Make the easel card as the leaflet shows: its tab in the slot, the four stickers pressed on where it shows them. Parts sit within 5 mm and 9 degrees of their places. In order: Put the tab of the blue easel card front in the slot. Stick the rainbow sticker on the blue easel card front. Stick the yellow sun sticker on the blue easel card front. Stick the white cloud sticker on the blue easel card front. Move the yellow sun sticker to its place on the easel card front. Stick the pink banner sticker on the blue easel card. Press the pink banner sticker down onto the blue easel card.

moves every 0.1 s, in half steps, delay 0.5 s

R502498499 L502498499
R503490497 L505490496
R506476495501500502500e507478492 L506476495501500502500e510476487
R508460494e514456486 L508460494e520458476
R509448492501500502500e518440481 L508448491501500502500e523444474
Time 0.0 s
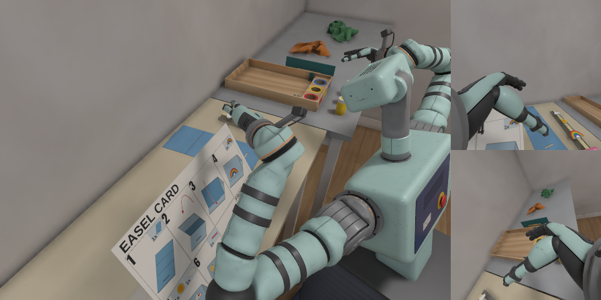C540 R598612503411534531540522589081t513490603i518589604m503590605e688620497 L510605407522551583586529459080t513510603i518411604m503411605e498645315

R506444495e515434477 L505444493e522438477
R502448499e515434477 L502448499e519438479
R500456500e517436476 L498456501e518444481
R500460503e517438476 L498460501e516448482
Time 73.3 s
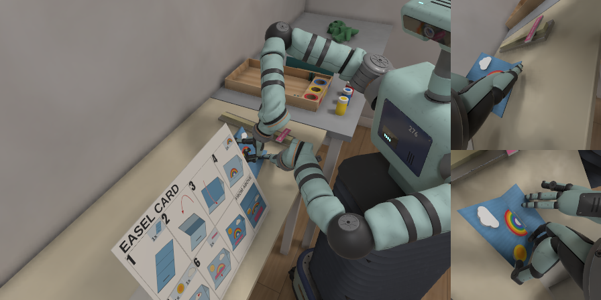C540 R507667444417551524549586486029t513511591i513568591m505537557e539593498 L538687436500600500549500413024t546413562i523379581m504372586e560636343

R579488587473518441500t501504500i501496500
R573518585474516439500t501503500 Lm504518515
R564550582475516441500i500498500
R554570572476516446500t500498500
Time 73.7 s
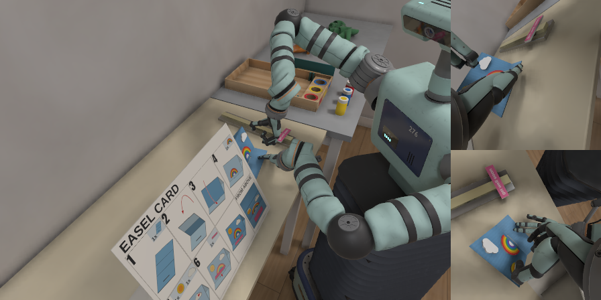C540 R523655452433570522565571473028t513511591i513566591m505537562e548587511 L538687436500600500549500413025t546413562i523379581m504372586e560636344

R536570550482512458500t500502499i501494498m500500499
R520558528491508476500t500499500i500499500m500499500
R510536514496504488500t500504499i500496499m500500499
R504514506t500501500i499503501m500500501 Lm504517515
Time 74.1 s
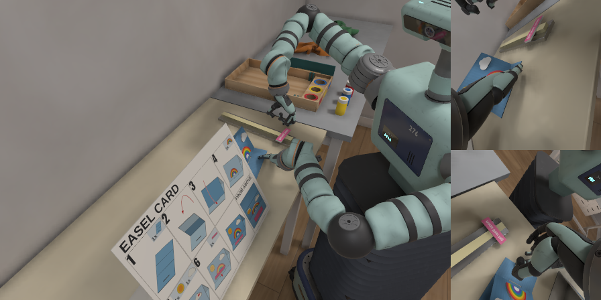C540 R542656471472595511583530454020t514516591i514562592m505537562e568589532 L538687437500600500549500413024t546413562i523379581m503372586e560636343

R502502501501500498500
Rt500499501
Ri500501500 Lm504517515
Rt500499500 Lm504517514
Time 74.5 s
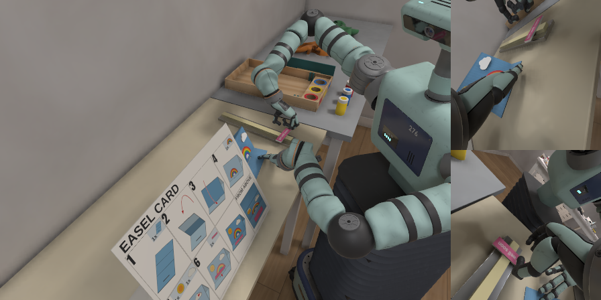C540 R549670480499600500583501445018t514517590i514559591m505536562e574595537 L538688437500600500549500413025t546413562i523379581m504372586e560636343

R501502498
R502522501e487502494
R502540501e482504492 Lm503517514
R500536500e482508492
R500524500e489508496
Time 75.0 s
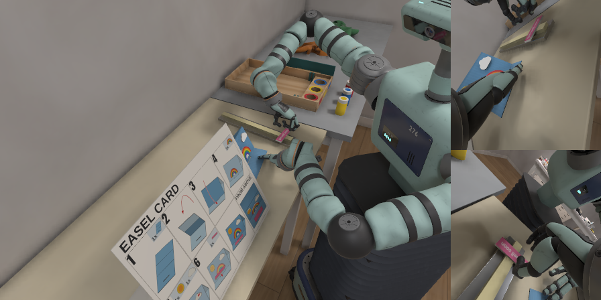C540 R550672480500600500583500445018t514518591i514561591m505536563e573596537 L538688436500600500549500413025t546413562i523379581m504371586e560636343

R501510498e492506498
R503502499
hold
hold
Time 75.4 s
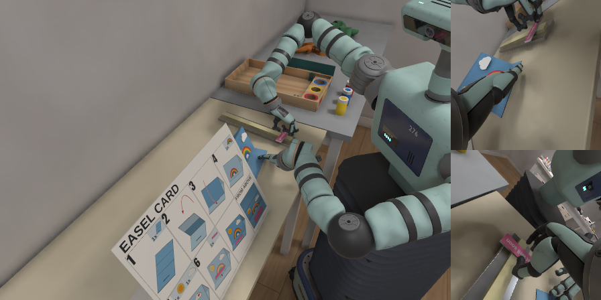C540 R550678481500600500583500445019t514517590i514561591m505536563e571596536 L538688437500600500549500413025t546413562i523379581m504371586e560636343

Rt501505500i501495501
Rt501511500i501490501
Rt501511500i501489501
Rt500504500i500496500
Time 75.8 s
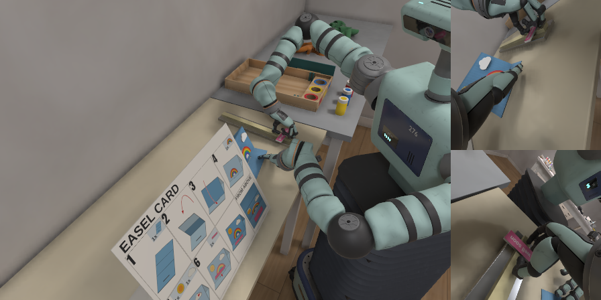C540 R550680480500600500583500445018t514517590i514560591m505536563e569597536 L538688437500600500549500413025t546413562i523379581m504372586e560636344

Rt500498499i500500499m500500499
Rt500501498i501497498m500500498
Rt500504497i501494497m500500497 Lm504516515
Rt500506498m500500497
Rt501507498i501492498m500500497
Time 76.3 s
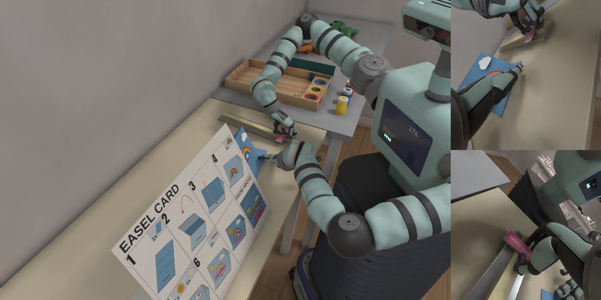C540 R550680481500600500583500445010t514523591i515553592m505536563e570597536 L538688437500600500549500413025t546413562i523379581m504372586e560636344

Ri501492497m500500497
Lm504518515
Rm500500497
hold
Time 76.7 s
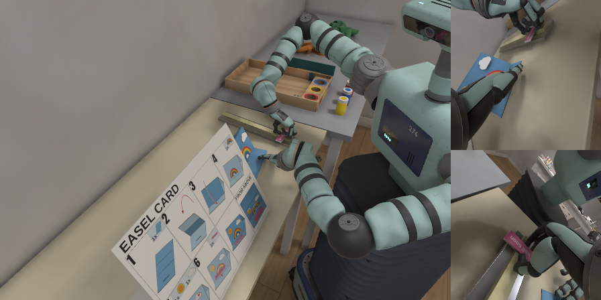C540 R550680480500600500583500445010t514522590i515553591m505537561e569597536 L538688436500600500549500413025t546413562i523379581m504371586e560636344

R500498500 L501502503m504515513
R500494500m500500498 L496486511m504516513
R501488498 L494472519
R503486499 L493462523m503513510
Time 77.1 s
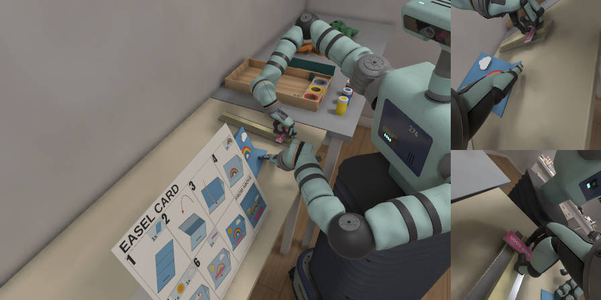C540 R550680481500600500583500445009t514523591i515553591m505537557e570597536 L538687436500600500549500413025t546413562i523379581m504371586e560636343

R503478499m500501499 L496462505
R503466497501500503500 L502470473m498492494
R497460482503498505500 L507478447498502499500m497485488
R487458464504494506500 L509484434
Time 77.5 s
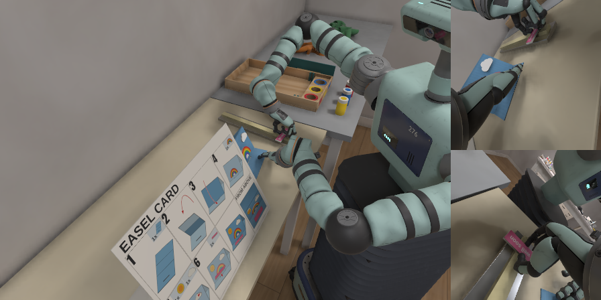C540 R549680481500600500583500445009t515523591i515553591m505537554e570597536 L537685438501600498549498413021t546413562i523379581m505379593e559634345

R476464450506490508500 L509490427500504500500m498492492
R467474441504488512500 L511492428
R463486433506488515500 L511490428m499498497
R460498430507486517500 L511490428499502497500
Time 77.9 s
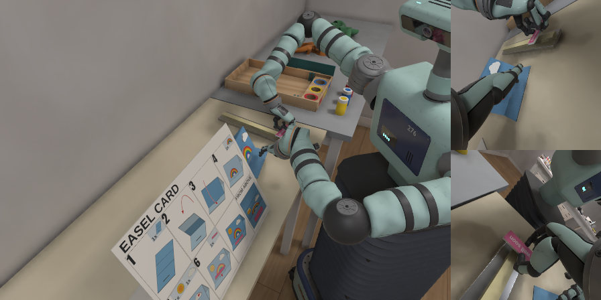C540 R549674480499600500583501445010t515523591i515553591m505538553e572596537 L536679437502600496548495412019t546413562i523379581m506383597e557628346

R460508430507484517500 L510490436499504497500m500499499
R459518434507486517500 L509492448
R460524443506488515500e445508436 L505494466500502500500
R462530454504490512500 L503496484
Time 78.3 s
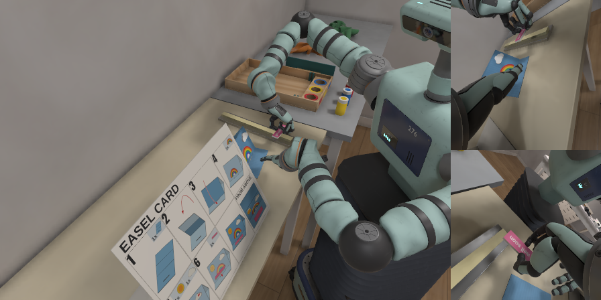C540 R542668469491600504587510452010t515523591i515553591m505538553e565594532 L538676421502600496546496411024t546413562i523379581m504372587e561627331

R468530469504492512500
R477528486503494509500
R488520498501496504500
R496508501
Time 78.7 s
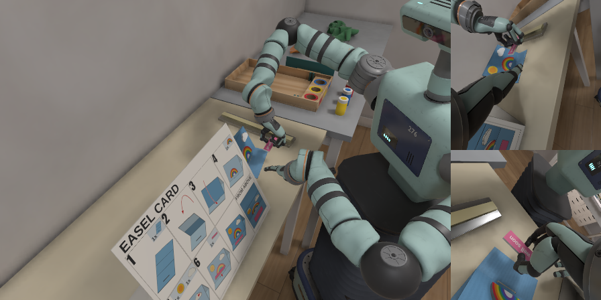C540 R532671454479597508590523463010t515523591i515553591m505538553e550596519 L540675408502600496544495410025t546413562i523379581m504371585e566624319

R500502500499498502500
hold
hold
R503496499
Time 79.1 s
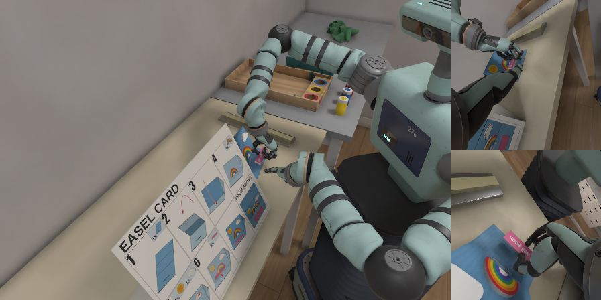C540 R525678448472595510590530469010t515523591i515553591m505538553e543598509 L540675407502600496544495410025t546413562i523379581m504371585e567624317

hold
Rt499506497
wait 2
R504496501
hold
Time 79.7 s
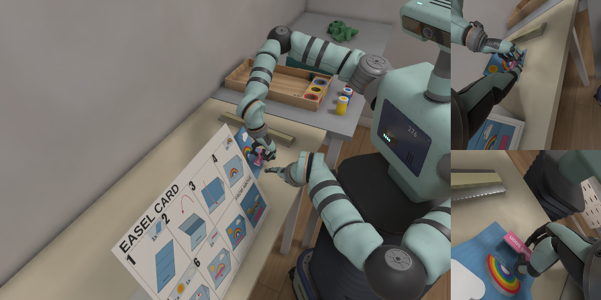C540 R525679448471595509590530470010t515523591i515553591m505538553e543599509 L540675407502600496544495410025t546413562i523379581m504371585e567624317

hold
hold
R497514503
R494528506502502501500
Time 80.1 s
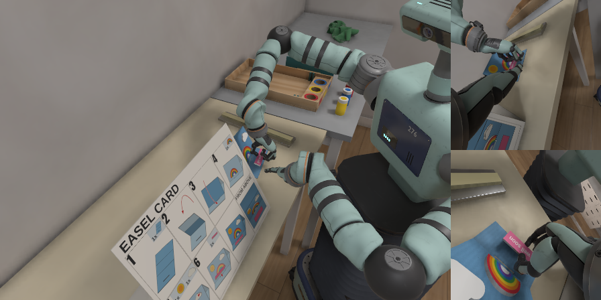C540 R525679448471595509590530470010t514523591i515553592m505538553e543599509 L540675407502600496544495410025t546413562i523379581m504371585e567624317

R494526504
R497516501
R500506500
Rt500505498i501494498
Rt500502499i500498499
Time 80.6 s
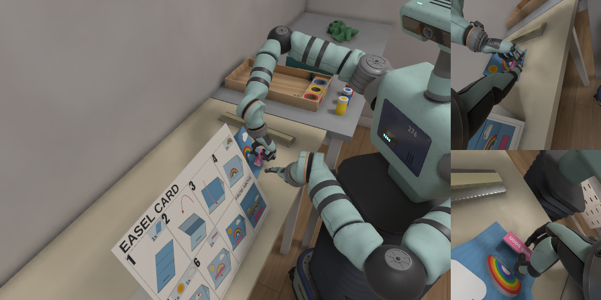C540 R525680449471595509590530470010t514523591i515553592m505538553e542600509 L540675407502600496544495410025t546413562i523379581m504371585e567624317

Rt500499500i500501501
Ri500502500
Rt500498500i500503501
Rt499497500i499504501
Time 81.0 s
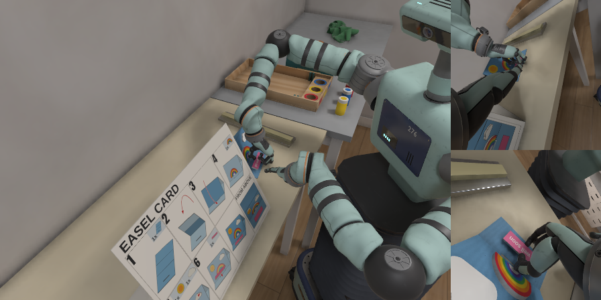C540 R523684450471595510590531469010t514523591i515553591m505538553e542602508 L540675407502600496544495410025t546413562i523379581m504371585e567624317

Rt500498500i499504501
Ri499505501
Ri499505502
Ri499505502
